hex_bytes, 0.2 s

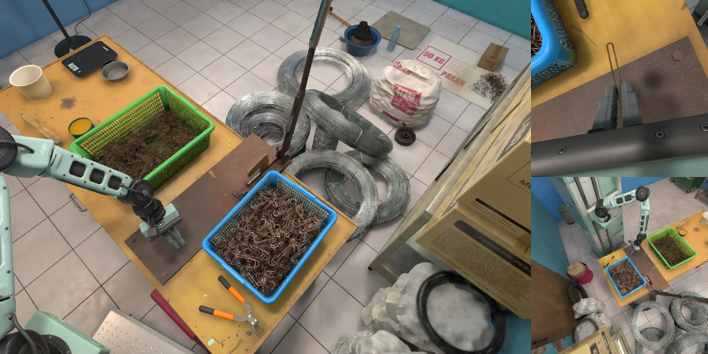R -281 939 321, 36 87 -34, -80 10 -59, 8. Camera 996, -1 86 51, 100 1 0

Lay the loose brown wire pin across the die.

6C466B7098CE7E67ECF1F
